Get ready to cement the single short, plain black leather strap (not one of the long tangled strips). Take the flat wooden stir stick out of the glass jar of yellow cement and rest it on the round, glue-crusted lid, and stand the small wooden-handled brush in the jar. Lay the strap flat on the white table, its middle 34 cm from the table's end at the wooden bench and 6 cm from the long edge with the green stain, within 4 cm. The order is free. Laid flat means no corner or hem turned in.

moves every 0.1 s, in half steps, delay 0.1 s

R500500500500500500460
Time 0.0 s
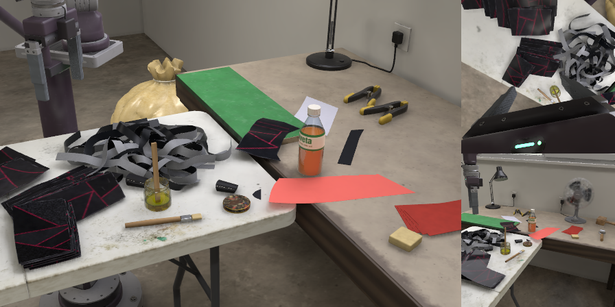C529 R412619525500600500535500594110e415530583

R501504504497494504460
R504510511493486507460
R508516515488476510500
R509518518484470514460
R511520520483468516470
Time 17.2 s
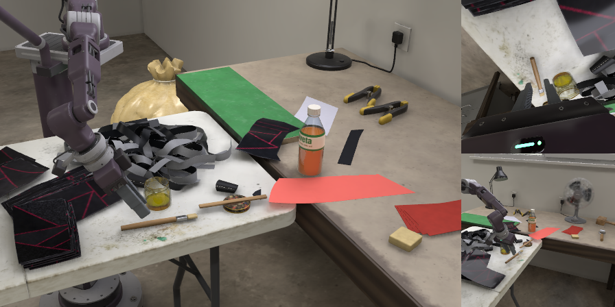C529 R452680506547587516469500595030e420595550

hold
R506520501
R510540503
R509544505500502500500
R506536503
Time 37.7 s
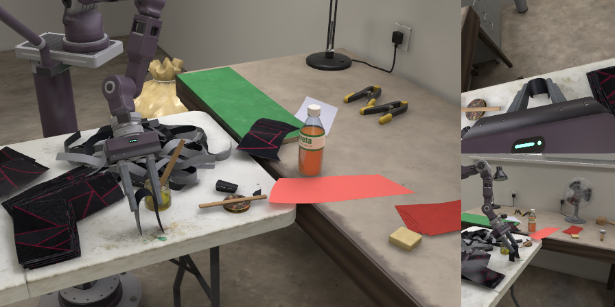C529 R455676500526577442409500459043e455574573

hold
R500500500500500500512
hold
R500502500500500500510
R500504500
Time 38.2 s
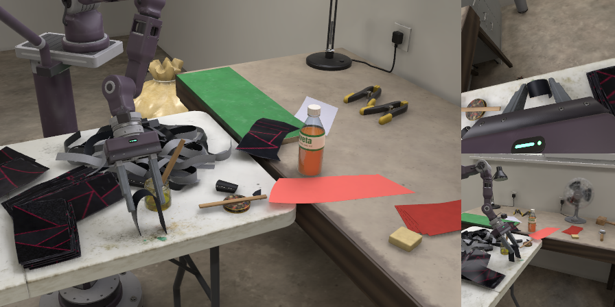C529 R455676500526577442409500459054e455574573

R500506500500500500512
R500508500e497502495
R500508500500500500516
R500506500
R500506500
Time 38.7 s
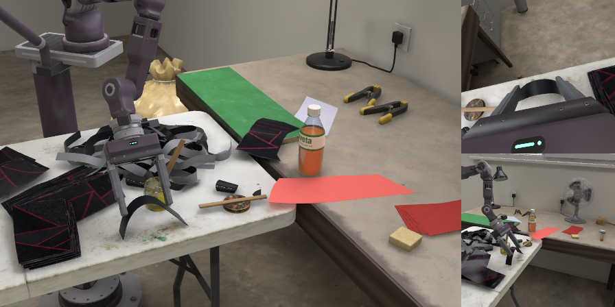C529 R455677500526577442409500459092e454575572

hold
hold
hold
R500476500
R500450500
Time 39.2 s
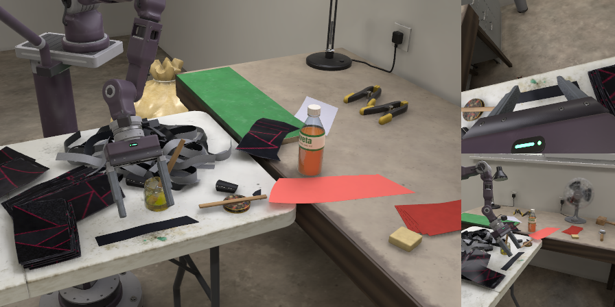C529 R455678500526577442409500459092e454576572

R498428502
R493418503
R485410504
R479410507
R479426507
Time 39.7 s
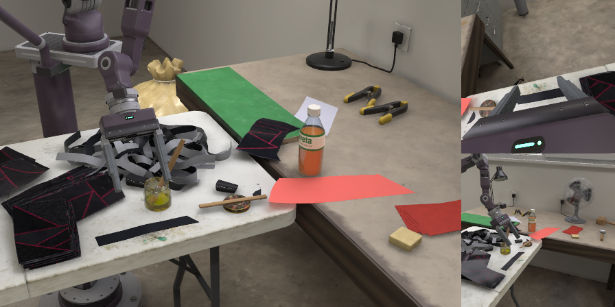C529 R453660501526577442409500459092e450559576

R483444505
R491472503
hold
R500500500
hold
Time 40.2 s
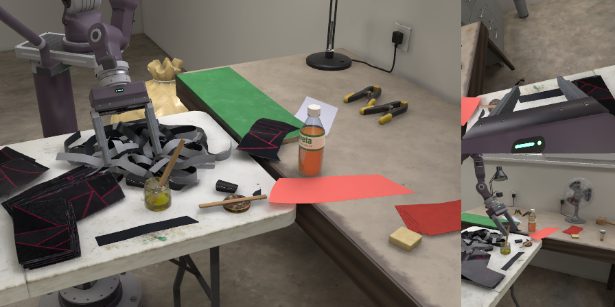C529 R450648502526577442409500459092e444548579

hold
hold
hold
hold
hold
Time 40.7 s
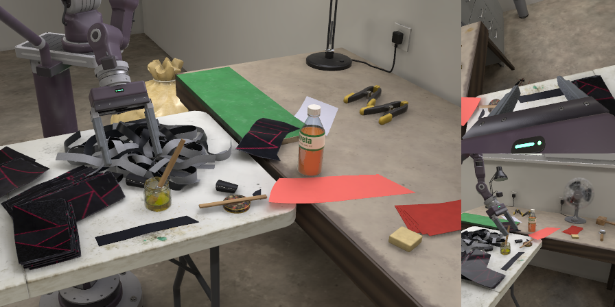C529 R450648502526577442409500459092e444548579

hold
hold
hold
hold
hold
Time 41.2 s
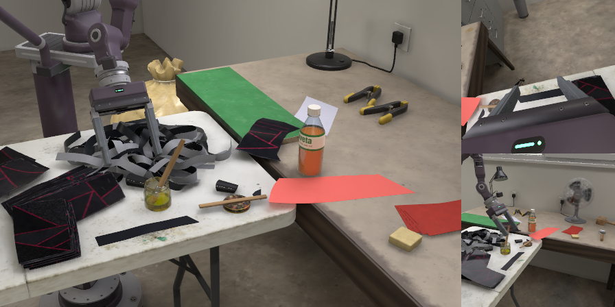C529 R450648502526577442409500459092e444548579

hold
hold
hold
hold
hold
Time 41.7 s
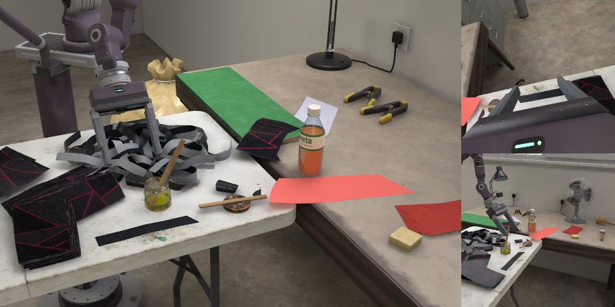C529 R450648502526577442409500459092e444548579

done
